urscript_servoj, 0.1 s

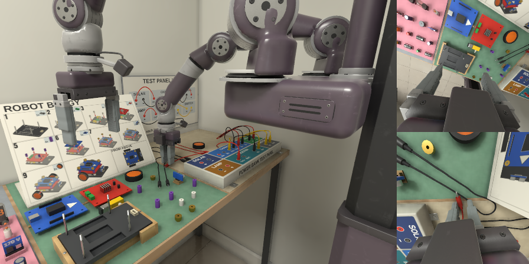R joints -33 75 25 40 0 40 -70, 480 87 21, 0 0 -100, 97 23 -1, 22. L joints 41 10 40 103 0 26 -23, 308 401 234, 1 0 -100, 30 -95 0, 94. Torso joints 829. Base. Camera -158 550 358, 68 -68 -27, -70 -71 1
servoj([-0.5798, 1.3080, 0.4450, 0.6937, -0.0012, 0.6999, -1.2189]) # right
rq_move(194) # right
servoj([0.7075, 0.1697, 0.7066, 1.7992, 0.0055, 0.4584, -0.4071]) # left
rq_move(0) # left
set_torso([0.829])
set_base([0.000, 0.000, 0.0000])

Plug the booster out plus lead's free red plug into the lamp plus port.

servoj([-0.5788, 1.3328, 0.4374, 0.6777, -0.0008, 0.6921, -1.2111]) # right
rq_move(175) # right
servoj([0.7066, 0.1753, 0.7047, 1.7930, 0.0049, 0.4625, -0.4057]) # left
set_base([0.000, 0.000, 0.0001])
